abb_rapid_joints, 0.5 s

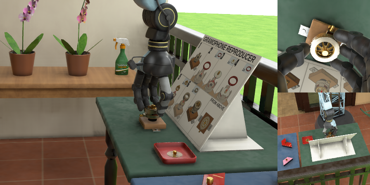R joints 56 48 32 107 -40 37 -95, 605 -332 65, 0 0 -100, -10 99 0, 52, tips 0 -37 176, 30 25 176, 0 39 178, -30 24 176. Torso joints 480. Camera 0 -1462 453, 42 87 -26, 90 -42 5
MoveAbsJ [56.0,47.7,32.4,107.3,-40.4,37.2,-94.6], vmax, fine, tool0;
g_MoveTo 52.5;
Set_thumb [0.0,-36.8,175.5];
Set_index [30.3,25.5,176.5];
Set_middle [0.0,38.9,178.1];
Set_ring [-30.3,24.5,176.5];
Set_torso [479.9];

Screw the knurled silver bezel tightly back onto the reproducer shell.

MoveAbsJ [45.2,43.9,18.0,107.6,-23.7,32.4,-48.5], vmax, fine, tool0;
g_MoveTo 37.6;
Set_thumb [0.0,-23.0,172.4];
Set_index [30.3,24.9,176.2];
Set_middle [0.0,27.5,176.3];
Set_ring [-30.3,23.3,176.3];
